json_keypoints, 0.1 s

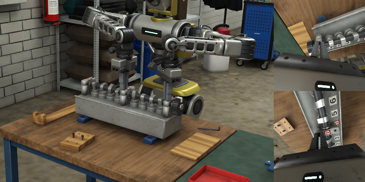R 418 119 182, 0 -1 -100, -100 -7 0, 8. L 390 323 182, 0 0 -100, -42 -91 0, 8. Base. Camera 1694 1295 738, -72 -62 -31, -66 75 4
{"right": {"points": [418.3, 119.3, 302.0, 431.8, 119.6, 182.0, 404.3, 117.5, 182.0]}, "left": {"points": [390.6, 322.5, 302.3, 384.8, 310.2, 182.3, 396.2, 335.3, 182.4]}, "base": [0.0, 0.0, 0.000]}

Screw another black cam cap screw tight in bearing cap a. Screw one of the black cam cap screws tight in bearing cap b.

{"right": {"points": [418.5, 121.3, 302.0, 428.1, 116.5, 182.1, 409.8, 124.6, 182.0]}, "left": {"points": [391.4, 322.5, 303.3, 383.5, 316.7, 183.3, 399.4, 328.9, 183.4]}, "base": [-0.2, 0.0, 0.000]}
